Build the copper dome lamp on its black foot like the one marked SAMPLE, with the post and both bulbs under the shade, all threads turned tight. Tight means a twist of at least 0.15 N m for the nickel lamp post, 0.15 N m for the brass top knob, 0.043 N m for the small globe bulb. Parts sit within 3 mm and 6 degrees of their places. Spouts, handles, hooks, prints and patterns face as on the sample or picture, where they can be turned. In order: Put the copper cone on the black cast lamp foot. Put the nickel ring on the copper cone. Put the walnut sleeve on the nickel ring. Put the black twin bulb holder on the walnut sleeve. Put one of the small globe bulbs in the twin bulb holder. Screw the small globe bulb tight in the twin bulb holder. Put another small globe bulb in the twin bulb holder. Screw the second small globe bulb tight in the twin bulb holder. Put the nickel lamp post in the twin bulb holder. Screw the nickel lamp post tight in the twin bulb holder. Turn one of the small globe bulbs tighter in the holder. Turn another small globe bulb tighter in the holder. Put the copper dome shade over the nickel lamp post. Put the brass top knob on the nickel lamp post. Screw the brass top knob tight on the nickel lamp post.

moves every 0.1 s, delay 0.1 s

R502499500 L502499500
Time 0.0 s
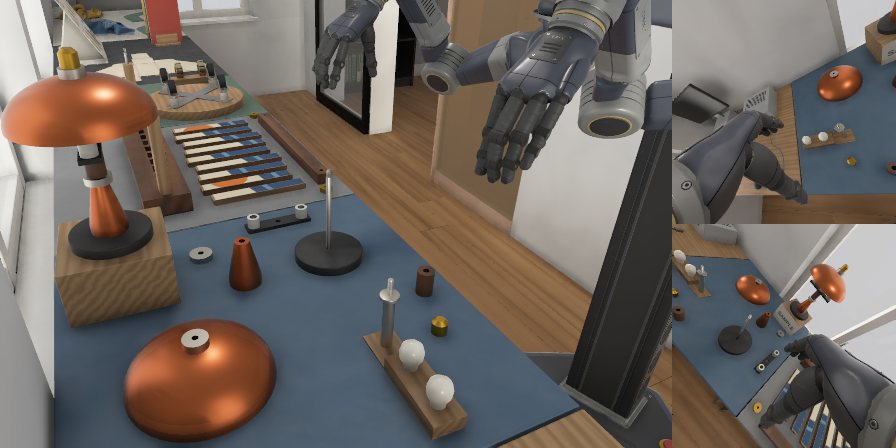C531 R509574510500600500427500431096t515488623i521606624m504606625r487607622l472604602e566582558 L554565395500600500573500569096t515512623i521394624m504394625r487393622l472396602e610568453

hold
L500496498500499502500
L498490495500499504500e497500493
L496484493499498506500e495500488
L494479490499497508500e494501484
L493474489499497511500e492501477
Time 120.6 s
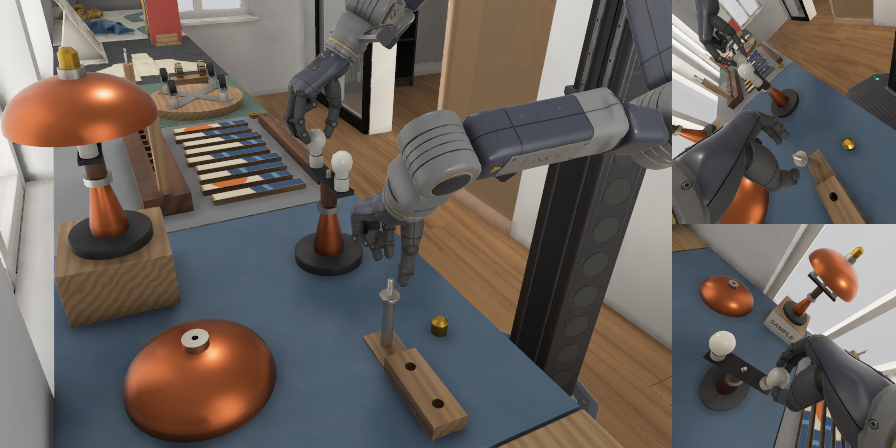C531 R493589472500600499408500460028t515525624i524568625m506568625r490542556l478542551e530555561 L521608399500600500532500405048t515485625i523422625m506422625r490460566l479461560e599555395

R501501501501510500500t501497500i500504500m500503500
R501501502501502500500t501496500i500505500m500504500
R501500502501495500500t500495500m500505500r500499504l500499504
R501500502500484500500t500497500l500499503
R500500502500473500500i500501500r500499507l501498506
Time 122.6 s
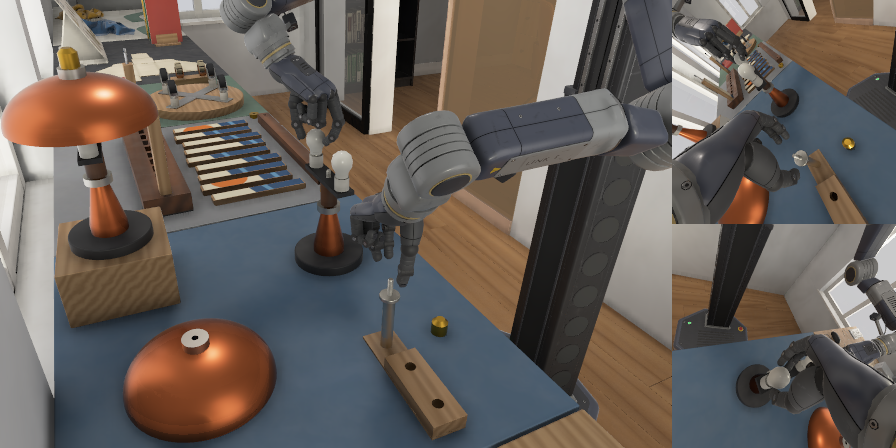C531 R492589472500600500594500467035t515522624i524572625m506571626r490540566l478539559e509528541 L521608399500600500532500405048t515485625i523422625m506422625r490460566l479461560e599555395

R501499502500487501500t500504500i500495500m500494500
R500500503500495500500t500499500i500495500m500499500
R501500503500497500500t500503499i500499500m500498499
R501500502500500500500t501510498i499498499m500496498r500500498l501500499
R501500501500503500500t501515497i499496499m500494498r500500497l501500497
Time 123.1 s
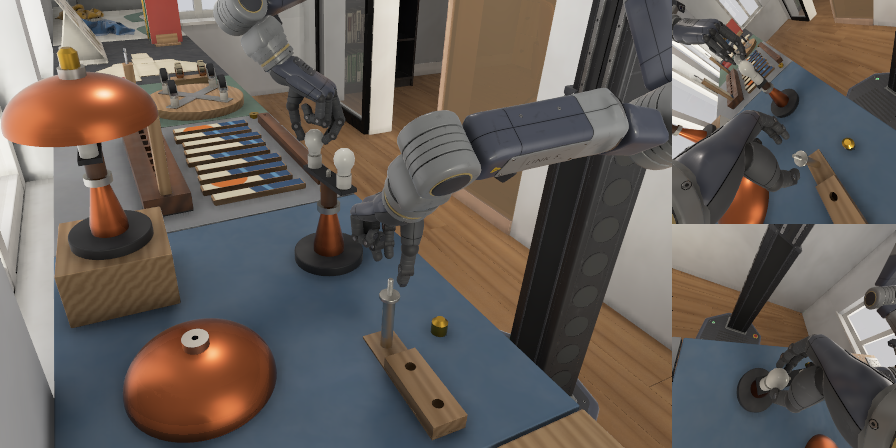C531 R492589472500600499599500486030t515522625i524567626m506567626r490540566l478539559e509525532 L521608399500600500532500405048t515485625i523422625m506422625r490460566l479461560e599555395

R501500501500513500500t501513497r500500497
R501500501500524501500t501513497i499494499m500493498r500500497l501500497
R501500502500535501500t501514497i499493498m499492497r500500497e502513540
R501500503500543500500r500500497l500500498
R501500503499548500500r500500497l500500498e511518550
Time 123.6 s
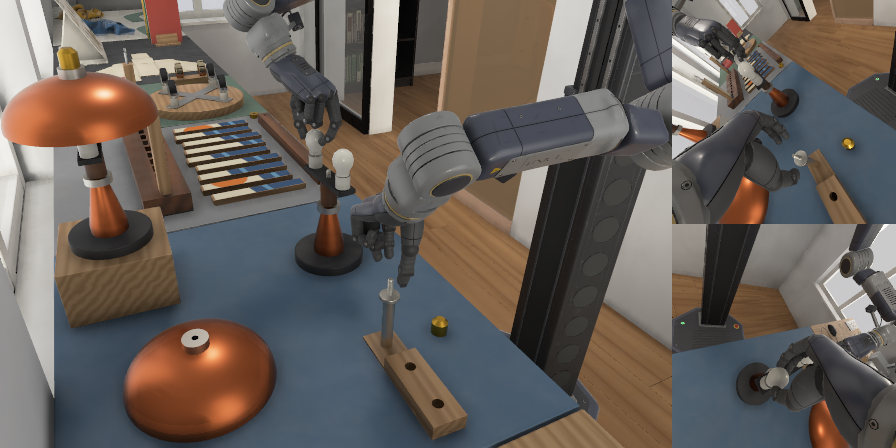C531 R492589472499600500585501447027t516525624i523567625m506566625r490540561l479539555e509528543 L521608399500600500532500405048t515485625i523422625m506422625r490460566l479461560e599555395

R501500501499549500500t501515496m500493498l500500498
R502500501500549500500r500501498l500501498
R502500501500549500500e517512535
R502500501499547500500
R502500501499544499500r500501499l500501499
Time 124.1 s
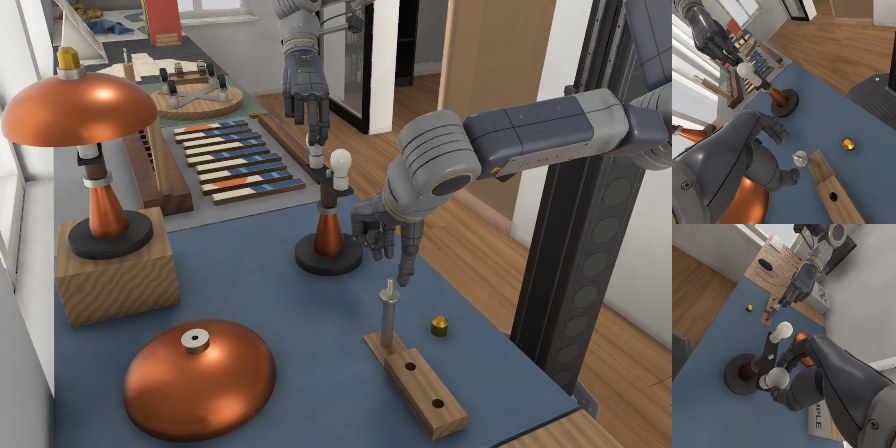C531 R492589472499600500510500400027t516525624i523567625m506566625r490541558l479540552e517537567 L521608399500600500532500405048t515485625i523422625m506422625r490460566l479461560e599555395

R502500500500542499500
R501500500500542500500
R500500500500544500500t500514497r499501499l500501499
R500500500500546500500
R501500500500547500500t500510498i500495499m500495498
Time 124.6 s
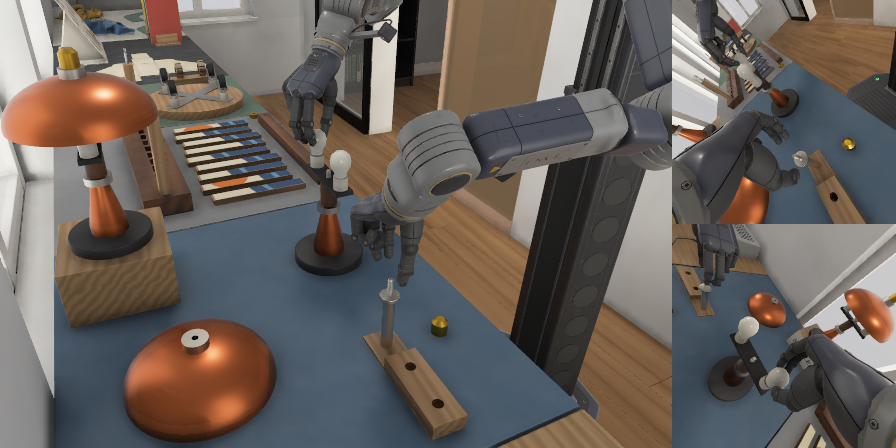C531 R493589472500600499435500424027t515525624i523567625m506566625r490542557l478542551e525546570 L521607399500600500532500405048t515485625i523422625m506422625r490460566l479461560e599556394

R501500501501542500500t501503500i500499500m500498500r501500500l500499500e506516469
R500501501501533500500t501499500i500501500m500501500r501499501l500499501
R500501501501520500500t501498500i500503500m500502500
R501501502501509500500t501497500i500504500m500503500
R501501502501501500500t501496500i500505500m500505500
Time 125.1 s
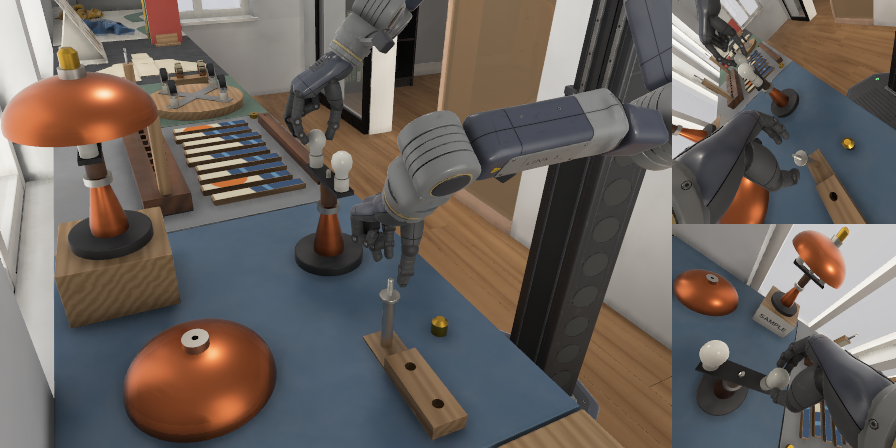C531 R493589472500600499404500473032t515523625i524570625m506568626r491541557l478541551e528554557 L521608399500600500532500405048t515485625i523422625m506422625r490460566l479461560e599555394

R501500501500494500500t500496500i500504500m500506500r500499504l501498502
R501500501500483500500l501498505e498494515
R501500502500472500500t500499500r500498504l501499505
R500500502500461500500r499500505
R500499502500454500500l500500502e487476530
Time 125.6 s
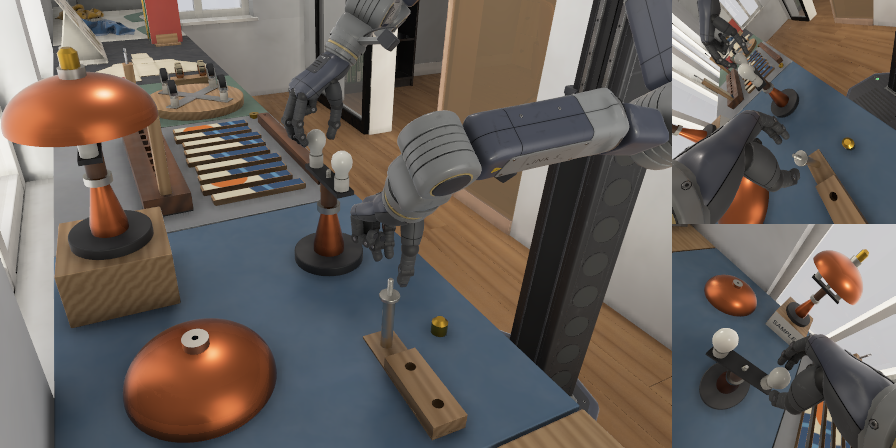C531 R493589472500600500413500451041t515519625i524574625m506575626r491540561l479539556e528552562 L521608399500600500532500405048t515485625i523422625m506422625r490460566l479461560e599555395

R500499502500454500500l500500502
R500499502500456500500r500500502
R500499501500457500500r500500501l500500502
R500499501499458500500
R501498500499458500500
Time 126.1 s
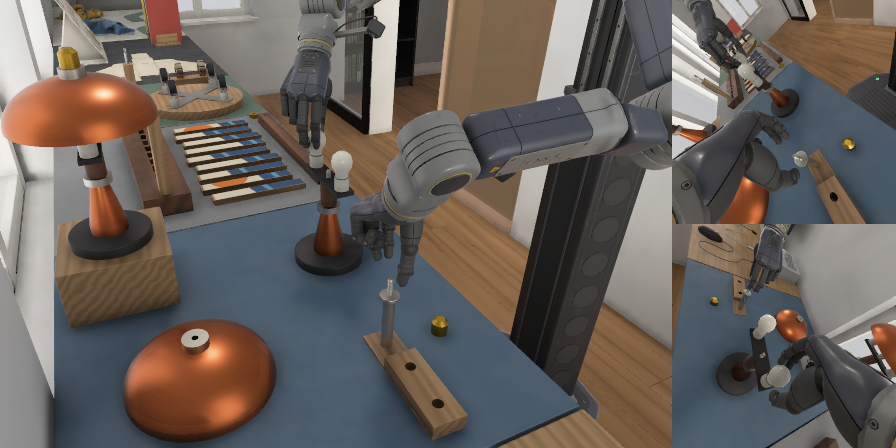C531 R493590472500600501478501403041t515519625i524574625m506575626r490540566l478539559e520538572 L521607399500600500532500405048t515485625i523422625m506422625r490460566l479461560e599555395

R501498500499456500500
R501499500500453500500
R501500500500451500500
R501499500500450500500e483483452
R501499500500450500500
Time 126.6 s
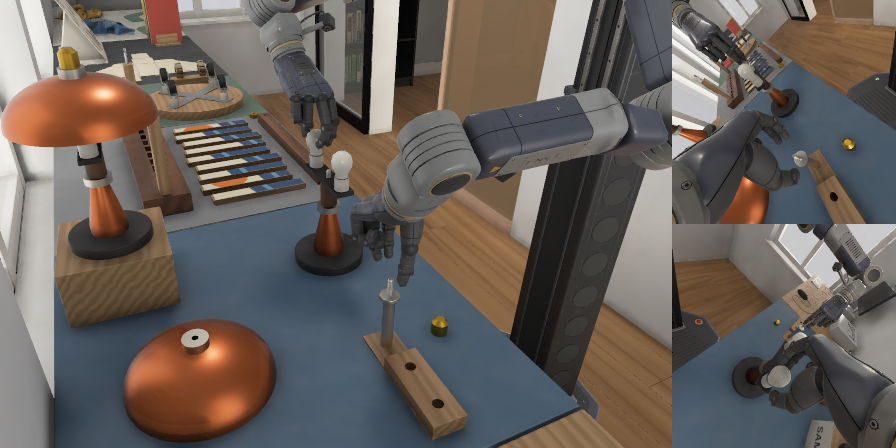C531 R492590472500600500558501419041t515519625i524574625m506575626r490540566l478539560e512533558 L521607399500600500532500405048t515485625i523422625m506422625r490460566l479461560e599555395

R501499500500453500500t500506500i500495500m500494499
R502499500500460500500e497483452
R501499501500471500500t500505500i500495500m500494500
R500499502500485500500t500505500i500495500m500495500
Rt499500500i500495500m500495500
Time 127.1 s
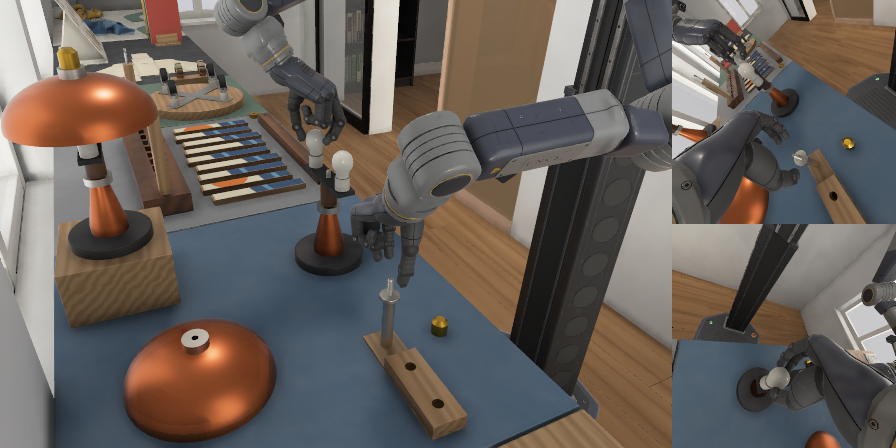C531 R492589471500600500599500485031t515524625i524569625m506569625r490540566l478539560e508524533 L521608399500600500532500405048t515485625i523422625m506422625r490460566l479461560e599556395

R501500503t500503499i500499499m500499499
Rt501509498i499498499m500498499r500501498l501500498
Rt502516496i499496499m500496498r500500497
Rt501516496i499494499m500494498r500500497l501500497
Ri499493499m500493498r500500497
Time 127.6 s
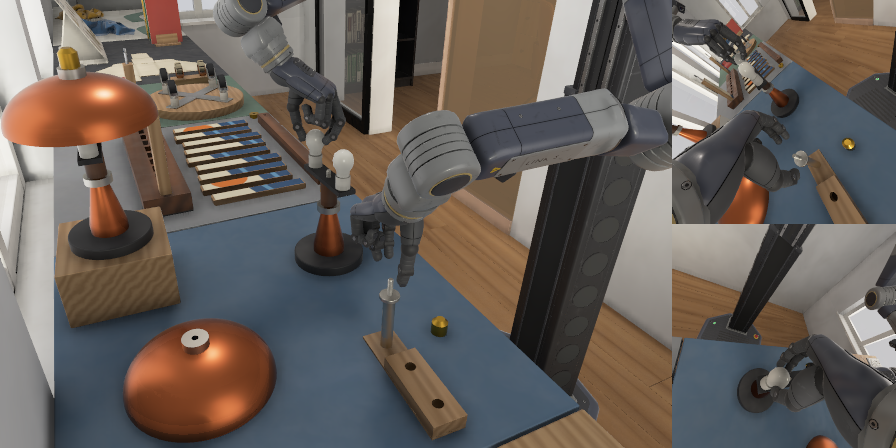C531 R492589472500600500599500487028t515526624i524568625m506568625r490540564l479539558e508524532 L521608399500600500532500405048t515485625i523422625m506422625r490460566l479461560e599556395

Ri499492498m500492497r500500497l501500497 Lt500498500i500502500m500501500
R501500501500510500500t501518496i499491498m500491497r500500497 L501501501t500497500i500501500r500500499
R501500502500524500500t501518495r500500497l500500498 L501504501t500499500
R501500503499536501500m500491497r500501497l500500498e500512542 L500510502t500497500i500502500m500501500
R501500503499544501500l500501498 L500516502t500490498i500505499m500505499r500500498l500499498
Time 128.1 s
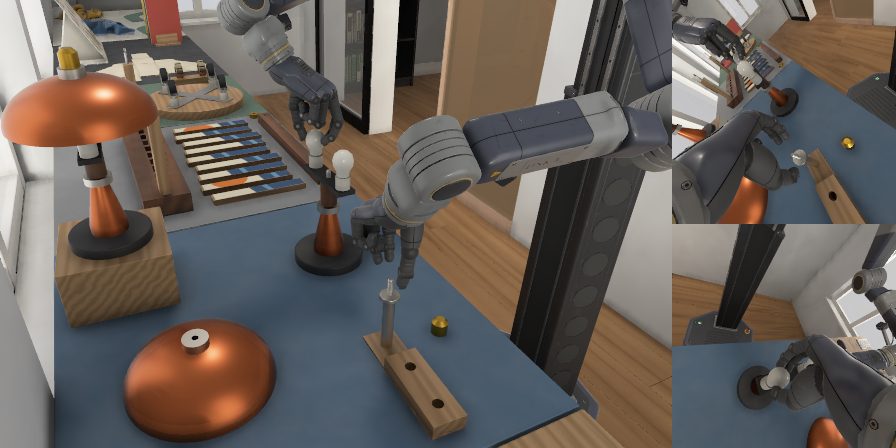C531 R492589472500600500593500464027t515526624i524568625m506567625r490540559l479539554e508526537 L521609399500600500532500405045t515483625i523423625m506423625r490460566l479461560e599556395

R501500502500549500500t502518495r500501498l500501498 L501521502t500499500i501500500m501500500r500500501l500499500
R501500501500550500500e514515548 L501523501t500501500i500501500m500501500r500500501
R501500501499549500500 L501522500l500500501
R501500501499547500500r499501499l500501499 L501520500i500501500
R502500501500545500500e517514525 L501515501t500496500i500504500m500504500
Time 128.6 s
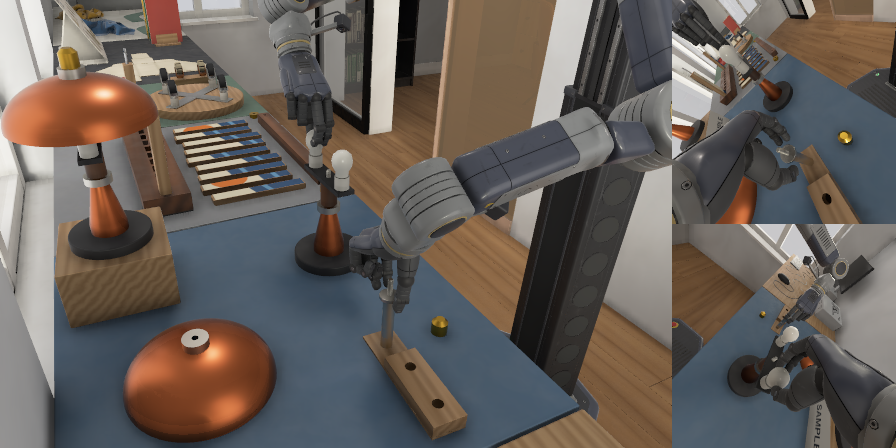C531 R492589472499600500529500404027t515526624i524568625m506567625r490541557l479540552e514534564 L521621399500600500532500405040t515480624i523426625m506425625r490460566l479460560e597557397

R502500501500543500500e518517516 L501509501i500504500
R502501501500542499500r500502499 L501505501t500496500i500504500m500504500
R501501501500542500500 L501502500t500496500i500504500m500504500
R501500501500543500500 Li500504500m500504500
R500500500500546500500 Lt500496500i500504500m500504500
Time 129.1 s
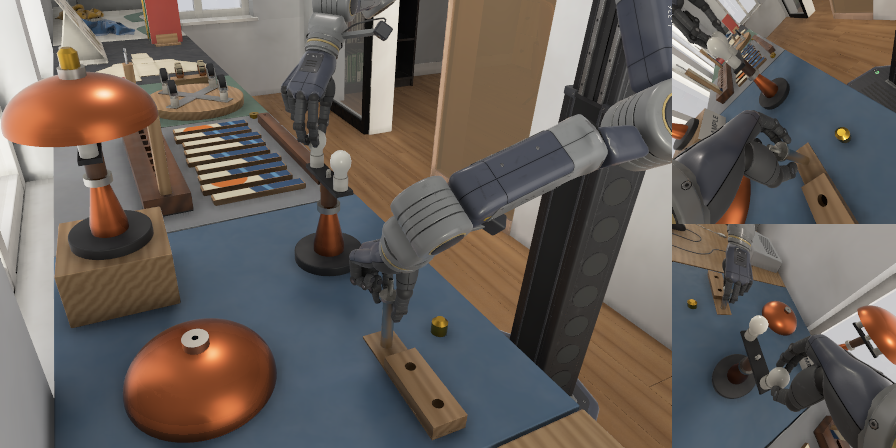C531 R493589472500600499452499412027t515526624i524568625m506567625r490543556l478541551e523543572 L521625399500600500532500405028t515475624i524432625m506431625r490460566l478461560e596558398

R500501500501549500500 Lt500496500i500504500m500504500
R501501501501545500500 Lt500496500i500504500m500504500
R501501501501537500500e501510469 Lt500496500i500504500m500504500
R500501501501523500500 Lt499496500i500505500m500504500
R500500501501509500500 Lt499496500i500505500m500504500
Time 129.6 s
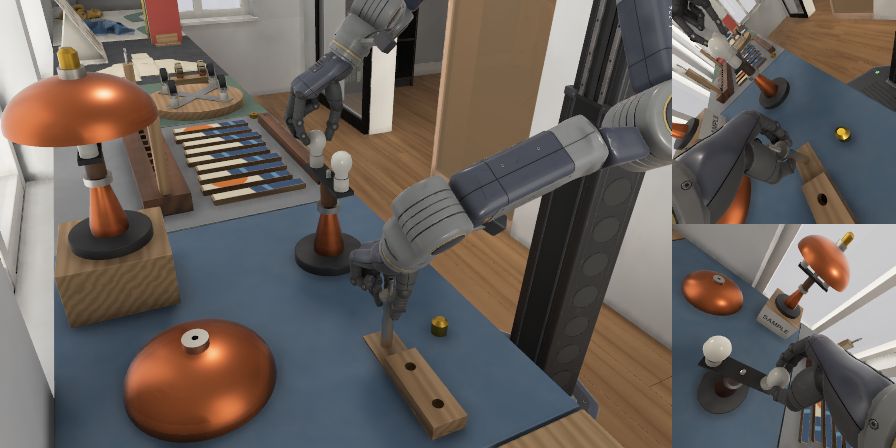C531 R493589472500600499406500467027t515526624i524568625m506567625r490543556l478541551e529554558 L521625399500600500532500405017t516469624i524437625m506437625r490460566l478461560e596558398

R501501502501502500500 Lt500496500i500505500m500504500
Lt500499500i500501500m501500500
Lt501493498i499503499m500502499r500500499l500500499
L501500501t501486495i499506497m500505497r500500497l500500497
Rt502513497i499494498m500494498 L501499501t502481493i498509496m499509496l501500497
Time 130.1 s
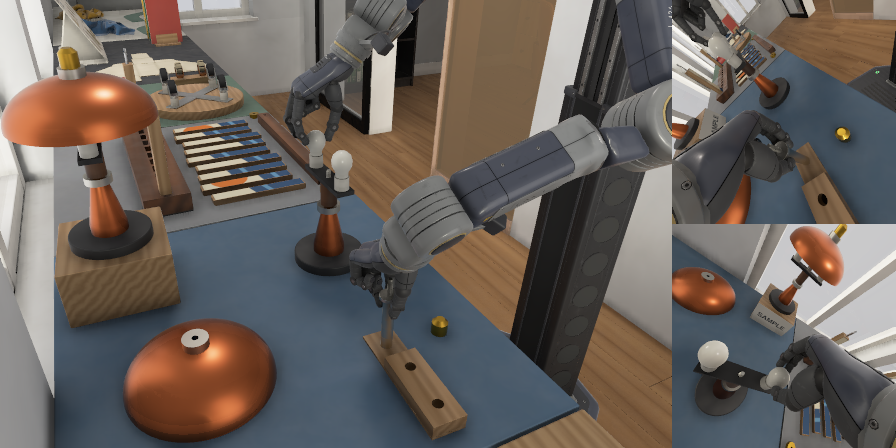C531 R493589472500600499403500474027t515526624i524568625m506567625r490543556l478541551e529555556 L521625399500600500532500405012t515467625i524441626m507439625r490460566l478461559e596558398

Rt500504499i500498499m500498499 L500496501t502483494r500500497
Rt500499500i500501500m500501500 L500492501i498510497r500500497l501499498
Rt500498500i500502500m500502500 L501485501r500500497l501500498
R501499501t500497500i500503500m500503500 L500478501r500500497l500500498
R501496501t500496500i500505500m500504500 L493473505501498500500r500500497l500500498
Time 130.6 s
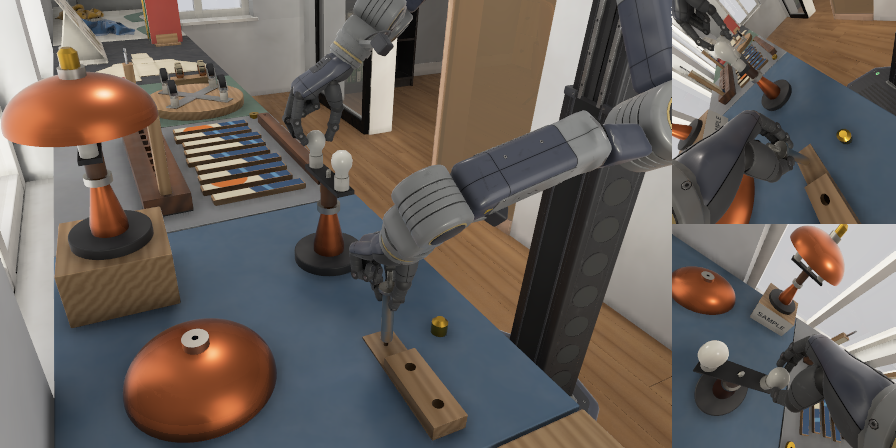C531 R493590472500600500403500474031t515523624i524570625m506569625r490543556l478541551e529554556 L521621399500600500532500405010t515465624i524441625m506440625r490460561l479460555e597558398

R501492501t500495500i500505500m500505500r500499502l500499502 L485470509501496500500e494494493
R501486502t500490500i500510500m500511500r500498506l501498505 L477466514500494500500r500499498l500499498e490492492
R501481504m500509500r500499504l500499504 L472461518500492500500e486492493
R504482514r500497504 L470459522500491500500e483492494
R508485526r500498504l500500502 L470459524500490500500r499499499l500499499e481491494
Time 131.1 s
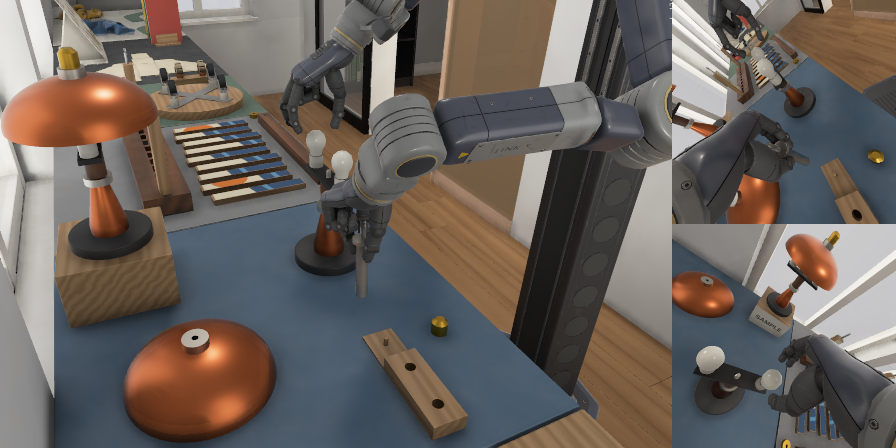C531 R493583473500600500403500474053t515513624i524581625m506581625r490542561l478540555e527553556 L510603405500600501542501409010t515465624i524441625m506440625r491459558l479459552e593555394

R512488539 L472458526500490500500e480490494
R514491548 L475458529500490501500e479490495
R515494553r500500502l501500502e532507542 L479459532500491501500t501484494r500499499
R515496554e537503544 L482460534500491500500
R515498554r500501501e542499545 L487461538500490500500
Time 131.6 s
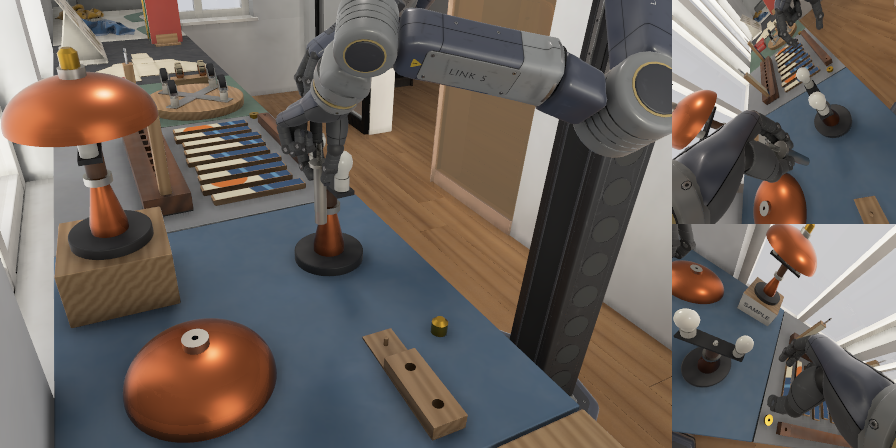C531 R499578496499600499403499474055t515512624i524581625m506582625r490539565l479540558e538556573 L495581420500600500558500418010t515465624i524441625m506440625r490458556l478458551e583550392

R515501554l500500501e545493546 L492463541500490500500
R515503551e545486545 L499467545500490500500
R514505547e544480541 L505473547500491500500
R512507539 L511484548501491500500
R509508529 L514495546501491500500
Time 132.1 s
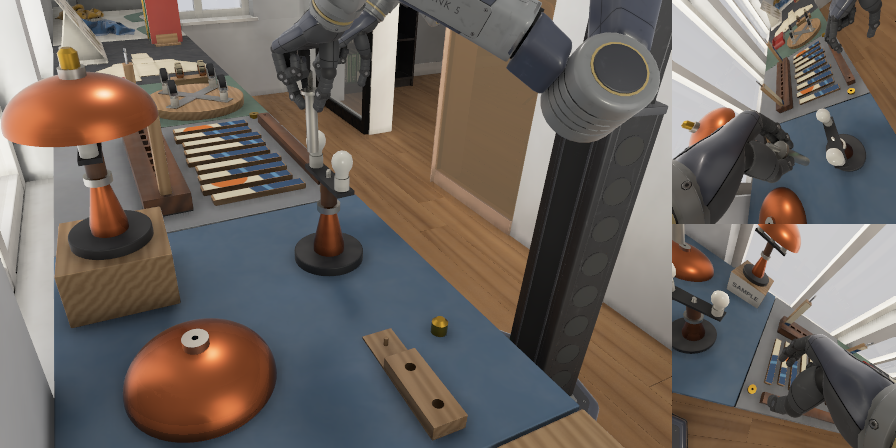C531 R507579523500600499403499474055t515512624i524581625m506582625r490540566l478540559e563551597 L493563444500600500571500430010t515465624i524442625m506440625r490458556l478458551e573545392

R506508517 L514511537501492500500
R503507508 L512523526500493500500
R501504503 L508528515500494500500
L504526507500495501500
L502519502501496501500
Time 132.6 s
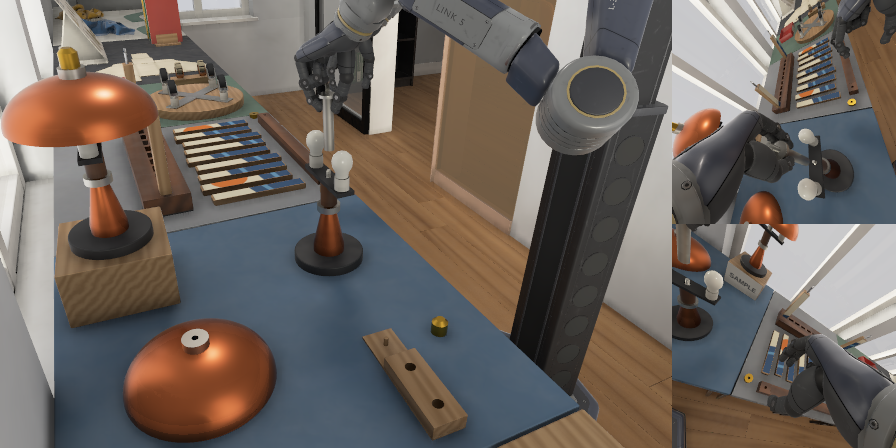C531 R508583530500600500403500474055t515512624i524581625m506582625r490540566l478540559e573545604 L499573460500600500580500440010t515465624i524442625m506440625r490458556l478458551e574553399

L502511501
L501505499500499500500
L501501499
L501500500
hold
hold
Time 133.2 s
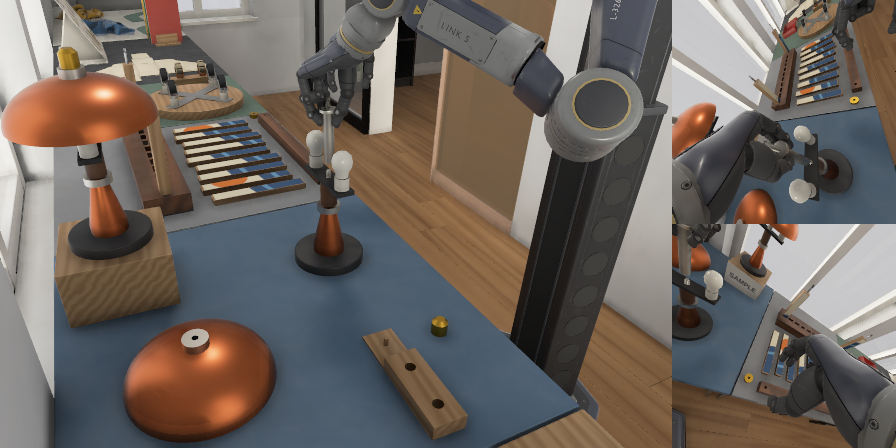C531 R508583530500600500403500474055t515512624i524581625m506582625r490540566l478540559e573545604 L499577460500600501582501443010t515465624i524442625m506440625r490458556l478458551e578556402

hold
hold
L501499499
R501500498 L501499498
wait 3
L502500500
L502501500
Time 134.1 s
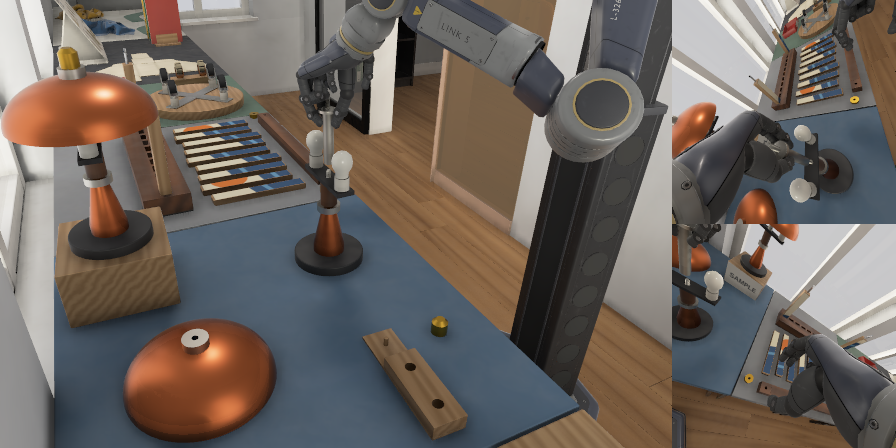C531 R508583529500600500403500474055t515512624i524581625m506582625r490540566l478540559e573545604 L499577460500600501582501442010t515465624i524442625m506440625r490458556l478458551e578556402

L502503500501500501500
L502506500
L502507499501500501500
L501507499501500501500e506502500
L501506500e504501500
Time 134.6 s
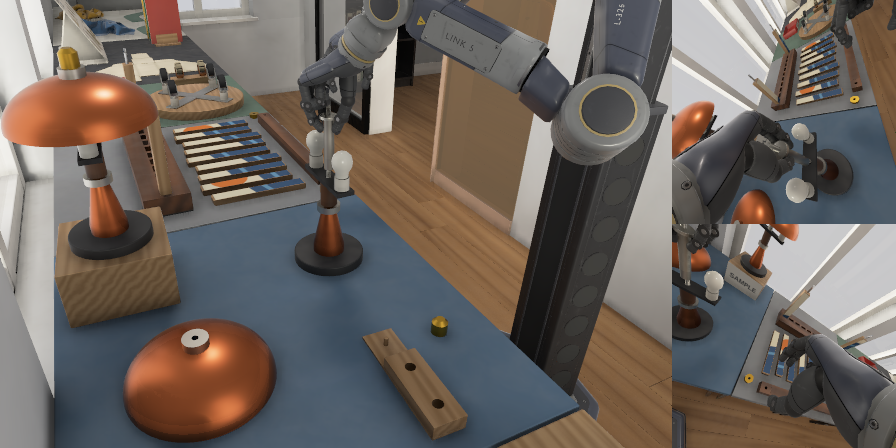C531 R508583529500600500403500474055t515512624i524581625m506582625r490540566l478540559e573545604 L499580459498600502582503443010t515465624i524442625m506440625r490458556l478458551e581558403

L502506500e503502501
L502506500
hold
hold
L500504500
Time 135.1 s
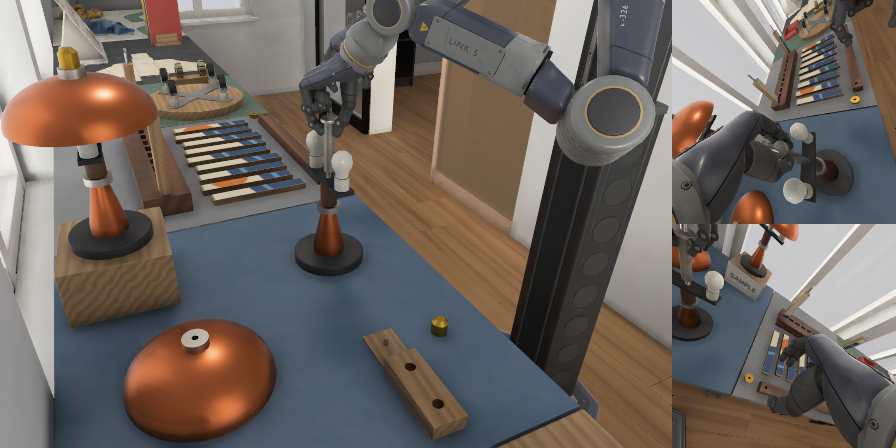C531 R509583529500600500403500474055t515512624i524581625m506582625r490540566l478540559e573545604 L499581460497600503582504443009t514465624i524442625m506440624r490458556l478458551e582559403

L501502500
L502499500
L502495500
L501494500
L501494500
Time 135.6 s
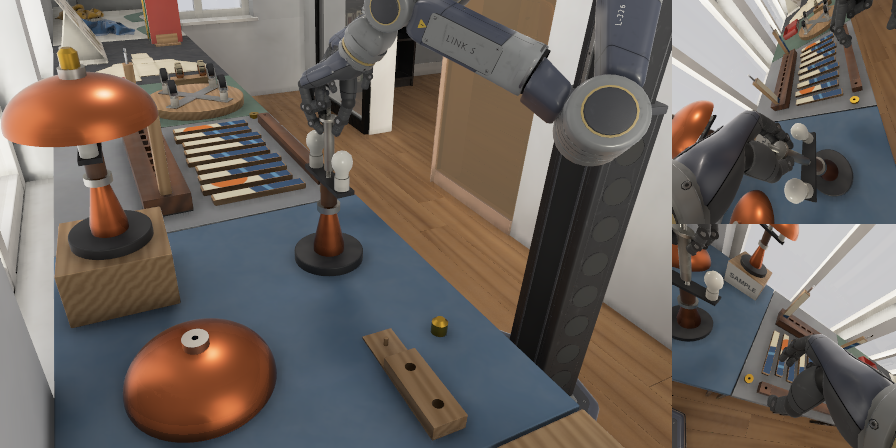C531 R508583529500600500403500474055t515512624i524581625m506582625r490540566l478540559e572546604 L499580460498600502582503442009t514465624i524442625m506440625r490458556l478458551e581558403

hold
hold
Lt503484495m500509496r500499499
L501499499
hold
